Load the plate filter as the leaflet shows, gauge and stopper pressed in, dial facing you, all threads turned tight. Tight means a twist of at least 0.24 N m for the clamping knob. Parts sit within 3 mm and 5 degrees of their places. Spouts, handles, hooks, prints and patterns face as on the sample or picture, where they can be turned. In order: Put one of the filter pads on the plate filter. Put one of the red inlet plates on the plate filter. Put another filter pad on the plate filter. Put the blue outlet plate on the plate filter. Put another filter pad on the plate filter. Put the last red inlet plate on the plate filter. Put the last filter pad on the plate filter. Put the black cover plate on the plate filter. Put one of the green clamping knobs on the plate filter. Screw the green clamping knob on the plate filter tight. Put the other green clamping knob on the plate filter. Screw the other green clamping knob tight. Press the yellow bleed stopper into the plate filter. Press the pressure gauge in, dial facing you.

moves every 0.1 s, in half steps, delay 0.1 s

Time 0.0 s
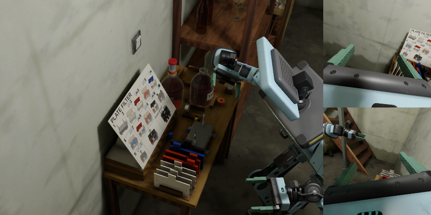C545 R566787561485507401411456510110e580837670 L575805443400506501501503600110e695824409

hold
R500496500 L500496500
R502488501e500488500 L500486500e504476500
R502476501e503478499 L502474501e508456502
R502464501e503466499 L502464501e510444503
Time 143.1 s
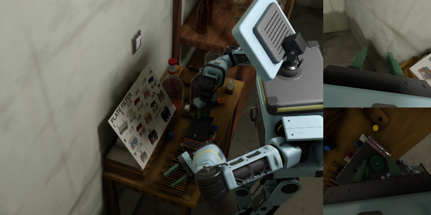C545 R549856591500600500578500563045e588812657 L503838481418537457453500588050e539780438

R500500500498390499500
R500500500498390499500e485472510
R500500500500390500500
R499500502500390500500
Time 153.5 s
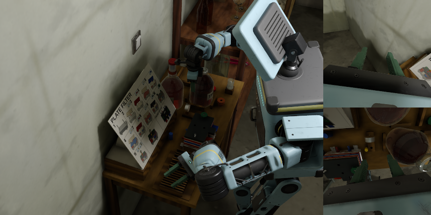C545 R537833624508600505519494598051e592789670 L503838481418537457453500588050e539780438

R482484603501476489500
R488496604500476491500
R493512605499480493500
R495526601498484495500
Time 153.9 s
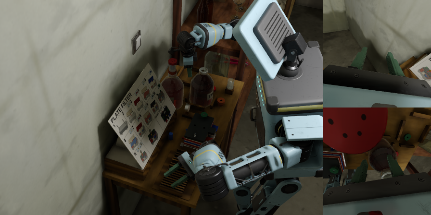C545 R534829647514599507499493600051e596783674 L503838481418537457453500588050e539780438

R496542595497488496500
R497552587497492501500
R503560572498496504500
R510564564497498505500
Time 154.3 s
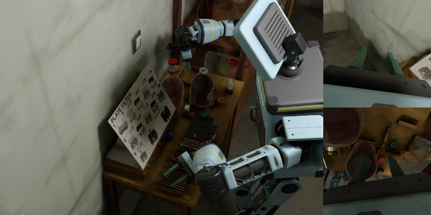C545 R533837667516599506490496599051e601782675 L503838481418537457453500588050e539780438

R514562550496498507500
R517558541496498507500
R520556535496498507500
R523554530497500510500
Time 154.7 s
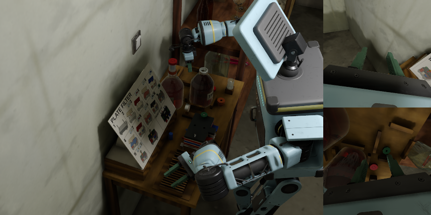C545 R536851679512599503489498599051e605782676 L503838481418537457453500588050e539780438

R525550526497500510500
R527548526498500508500
R526546523498500508500
R525542522498500508500
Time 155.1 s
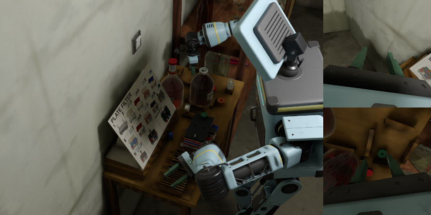C545 R541862685505600501488499599051e610781677 L503838481418537457453500588050e539780438

R518530516499500506500
R513520509498500504500
R505510503
hold
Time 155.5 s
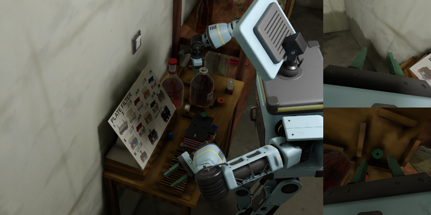C545 R545869689501600500488500599051e613780678 L503838481418537457453500588050e539780438

hold
hold
R500510500
R500524500
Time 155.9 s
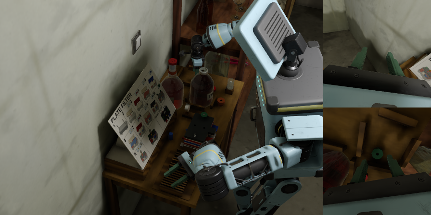C545 R545870689500600500488500599051e613780678 L503838481418537457453500588050e539780438

R500538500
R499544502502500501500
R500542500
R500536500
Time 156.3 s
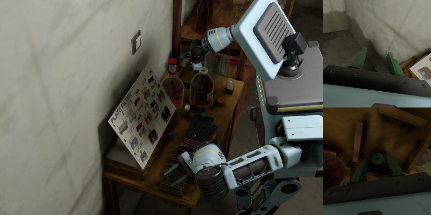C545 R545878689500600500489500599051e611784677 L503838481418537457453500588050e539780438

R500526500
R500518500
hold
hold
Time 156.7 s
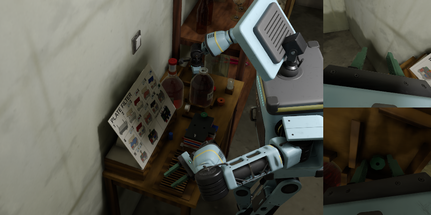C545 R545884689500600500489500599051e610788675 L503838481418537457453500588050e539780438

R500500500500500500478
hold
R500500500
hold
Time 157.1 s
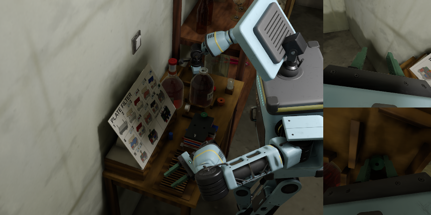C545 R545884689500600500489500599033e610788675 L503838481418537457453500588050e539780438

hold
R500500500500500500494
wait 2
R500492500
R500482500
R498462499
R496446498500498500500
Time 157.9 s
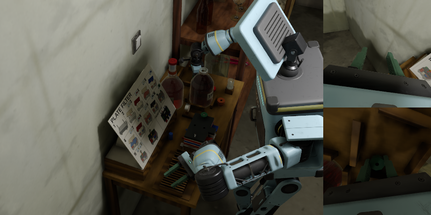C545 R545881689500600500489500599033e610787676 L503838481418537457453500588050e539780438

R491436491498494499500
R484434483497492496500
R476442476498488495500
R472450472499484493500
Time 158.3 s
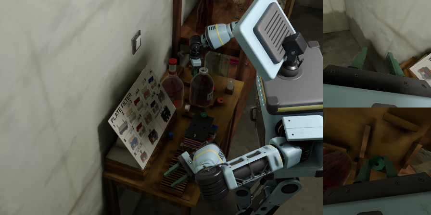C545 R543867686501600500484501599033e612781677 L503838481418537457453500588050e539780438

R468450467497482492500
R468444463497480492500
R468438458497478492500e473500495
R470434455497476494500
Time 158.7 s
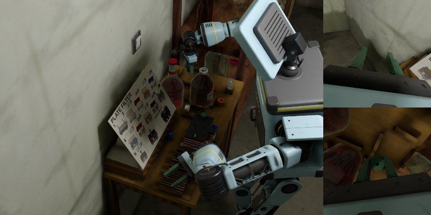C545 R536855679507600499470503595033e608782677 L503838481418537457453500588050e539780438

R472428449495474493500
R475422444494472495500
R482422439495468497500
R491424435495466497500
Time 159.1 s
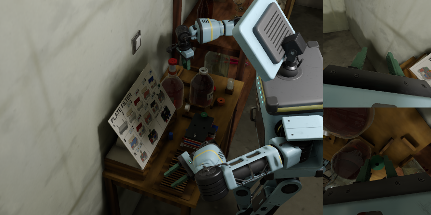C545 R530839668512599497451508587033e601782675 L503838481418537457453500588050e539780438

R500430430494466499500
R509440428493464501500
R515454424492464503500
R517466421494464503500
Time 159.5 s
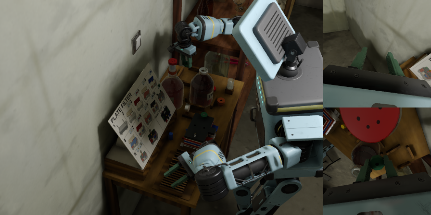C545 R531824652512599497429511570033e598780675 L503838481418537457453500588050e539780438

R518478419494464503500
R515490420494464503500
R513500419495464504500
R511506415495464504500
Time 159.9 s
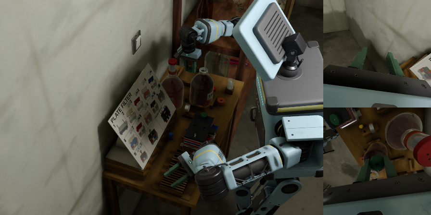C545 R534820635510599496412510547033e596781674 L503838481418537457453500588050e539780438

R506510415495464504500
R503514416495464504500
R502518415495464504500e456520472
R503520413497462505500e451508472
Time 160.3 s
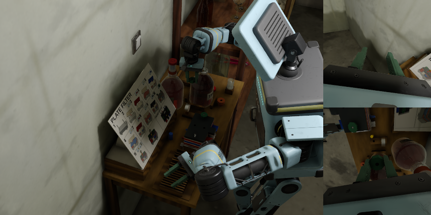C545 R535823616507600496403508521033e588787670 L503838481418537457453500588050e539780438

R500522414497462505500e450512467
R502526415498464504500e449524460
R502526415498464504500e446518456
R502530415498464504500e445510453
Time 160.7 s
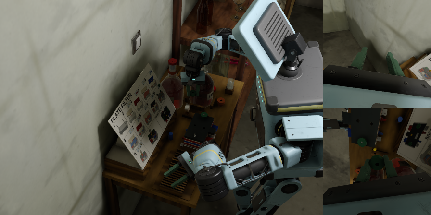C545 R535828597505600497400505493033e576790662 L503838481418537457453500588050e539780438

R500530414500462504500e446516447
R503532413500462504500
R506538415501464503500
R507542418501464503500
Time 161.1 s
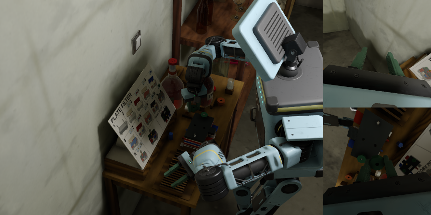C545 R535835578503600498406502465033e565794651 L503838481418537457453500588050e539780438

R506542424500466504500
R507542431502472505500
R506532449501480503500
R504520471501486503500
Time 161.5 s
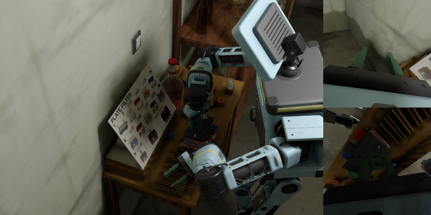C545 R536845562500600500417501444033e557800637 L503838481418537457453500588050e539780438

R502510488
hold
R500500500498500499500
hold
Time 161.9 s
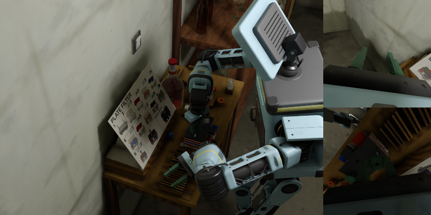C545 R537846560499600500420500440033e555802633 L503838481418537457453500588050e539780438

hold
R502508501
R502516501
R502524501
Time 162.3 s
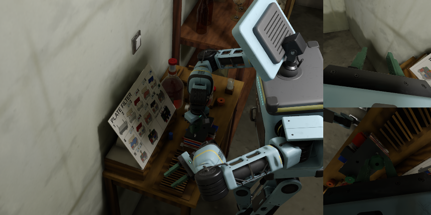C545 R537848560500600500420500440033e556802634 L503838481418537457453500588050e539780438

R502526501
R501524498
R501520498
R500518500
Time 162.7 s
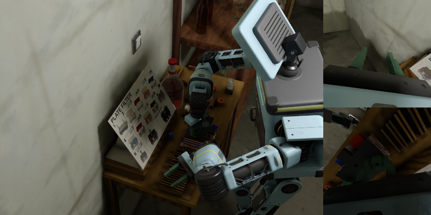C545 R537853559500600500420500440033e557804634 L503838481418537457453500588050e539780438

R502518501
R502514501
R500510500
R502506501
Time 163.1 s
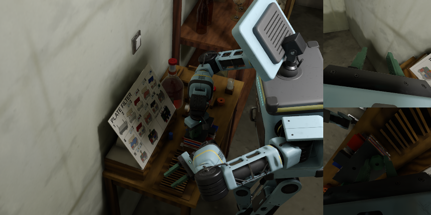C545 R537856559499600499420499440033e558806634 L503838481418537457453500588050e539780438

hold
hold
hold
R502506501501528498500
R502506501501558498500
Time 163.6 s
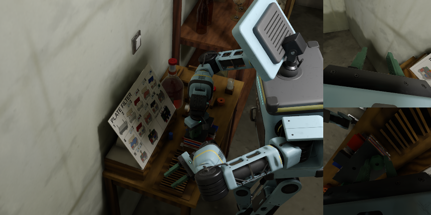C545 R537856559499600499418499442033e558806634 L503838481418537457453500588050e539780438

R502506501501582498500
R502506501501598498500
R502506501500604500500
R502504501500604500500
